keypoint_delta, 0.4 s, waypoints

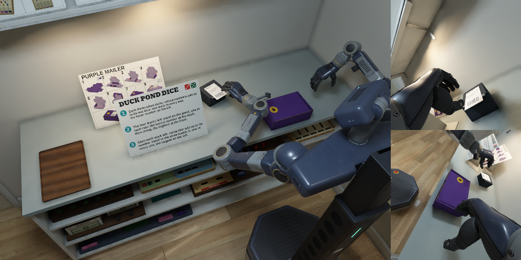R 664 1127 1217, 14 99 2, -97 14 -17, 79, tips 15 0 124, 21 94 125, 4 94 125, -13 95 122, -27 96 107. L 166 1137 1200, -46 69 56, 43 73 -53, 30, tips 15 -24 125, 21 -69 125, 4 -69 125, -13 -70 122, -28 -72 109. Base. Camera 1290, -1 77 64, 100 1 0

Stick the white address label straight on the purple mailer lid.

R500500500504500501496501499t500500500i500500500r500500500l500500500 L498581501475464533486451519t500499499i500500500m500500500r500500500l500500500 B500500500
